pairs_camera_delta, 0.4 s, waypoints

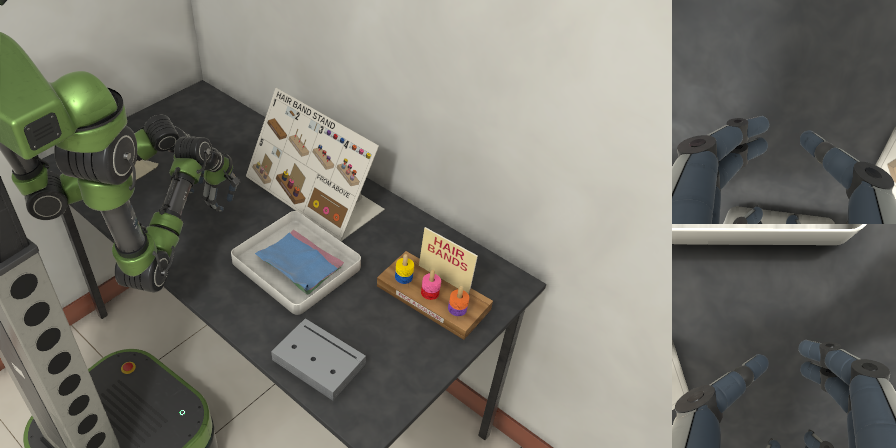R -322 -65 2008, 1 72 69, -64 54 -55, 29, tips 0 -24 146, 12 22 147, -12 23 147. L -416 -119 2065, 1 72 69, 63 -54 55, 30, tips 0 24 145, 12 -23 146, -12 -23 147. Base. Camera 2214, 0 -73 -69

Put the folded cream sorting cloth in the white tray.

R: position x=+0 y=+0 z=+1 rotation rx=-0.1 ry=+0.0 rz=+0.0 thumb thumb_x=+0 thumb_y=+0 thumb_z=+0 index index_x=+0 index_y=-1 index_z=+0 middle middle_x=+0 middle_y=+0 middle_z=+0 | L: position x=+0 y=+0 z=+0 grip=-1 thumb thumb_x=+0 thumb_y=+0 thumb_z=+0 index index_x=+0 index_y=+0 index_z=+0 middle middle_x=+0 middle_y=+0 middle_z=+0 | base forward=-2 left=+122 turn_left=+1.6
